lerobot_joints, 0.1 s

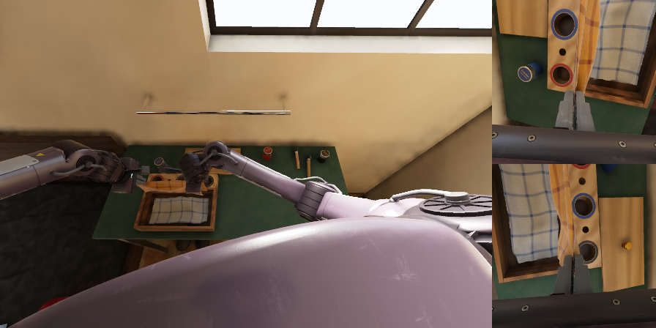R joints 27 5 -50 83 -53 -70 28, 472 84 198, 31 16 -94, 93 -27 26, 2. L joints 87 51 -122 91 -42 -8 23, 528 278 196, 25 -8 -97, -93 27 -26, 2. Torso joints 936. Base. Camera 122 -14 851, 49 -14 -86, -27 -96 0
{"right_j1.pos": 27.3, "right_j2.pos": 4.5, "right_j3.pos": -50.0, "right_j4.pos": 82.8, "right_j5.pos": -53.0, "right_j6.pos": -70.3, "right_j7.pos": 28.2, "right_grip.pos": 2, "left_j1.pos": 87.0, "left_j2.pos": 50.9, "left_j3.pos": -122.1, "left_j4.pos": 91.2, "left_j5.pos": -41.5, "left_j6.pos": -8.3, "left_j7.pos": 22.5, "left_grip.pos": 2, "t1.pos": 935.8, "forward.pos": 0.0, "left.pos": 0.0, "turn_left.pos": 0.0}

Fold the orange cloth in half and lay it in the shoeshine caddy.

{"right_j1.pos": 27.5, "right_j2.pos": 4.6, "right_j3.pos": -50.2, "right_j4.pos": 82.7, "right_j5.pos": -52.6, "right_j6.pos": -70.0, "right_j7.pos": 28.0, "right_grip.pos": 0, "left_j1.pos": 87.1, "left_j2.pos": 50.9, "left_j3.pos": -122.1, "left_j4.pos": 90.9, "left_j5.pos": -41.7, "left_j6.pos": -8.4, "left_j7.pos": 22.5, "left_grip.pos": 0, "t1.pos": 935.9, "forward.pos": 0.0, "left.pos": 0.0, "turn_left.pos": 0.0}
